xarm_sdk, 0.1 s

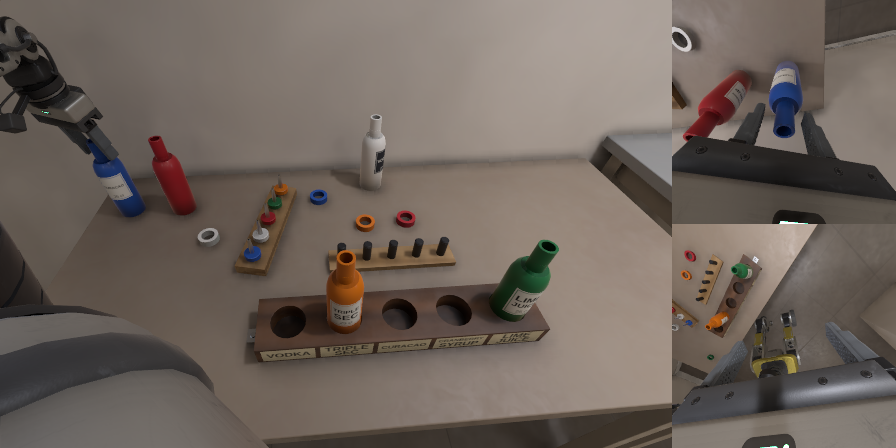R 371 -159 1302, 0 0 -100, 0 -100 0, 110. L 283 763 944, 20 6 -98, -27 96 0, 52. Base. Head 36 45. Camera 106 48 1299, 57 42 -71, 59 -81 0
right.set_servo_cartesian([371.1, -158.8, 1302.4, -180.0, 0.0, 0.0])
right.set_gripper_position(850)
left.set_servo_cartesian([283.1, 762.9, 944.0, 179.8, 11.7, -164.4])
left.set_gripper_position(400)
base.move(0.0, 0.0, 0.0)
head.move(36.1, 45.0)

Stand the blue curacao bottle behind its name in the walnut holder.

right.set_servo_cartesian([371.1, -159.0, 1302.4, -180.0, 0.0, 0.0])
left.set_servo_cartesian([283.2, 762.9, 941.9, 180.1, 11.8, -164.3])
left.set_gripper_position(112)
head.move(35.9, 44.9)
